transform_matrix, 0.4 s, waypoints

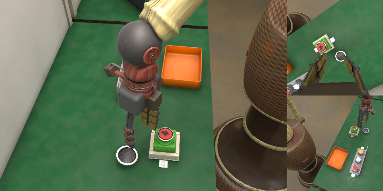R 379 545 115, 1 1 -100, 19 98 2, 63. Camera 189 922 738, 28 -59 -76, -91 -42 -1
matrix: -0.983 0.185 0.011 0.379 0.185 0.983 0.014 0.545 -0.009 0.016 -1.000 0.115; gripper: 0.063

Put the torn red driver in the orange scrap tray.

matrix: -0.871 0.490 0.006 0.329 0.490 0.871 0.005 0.499 -0.003 0.008 -1.000 0.101
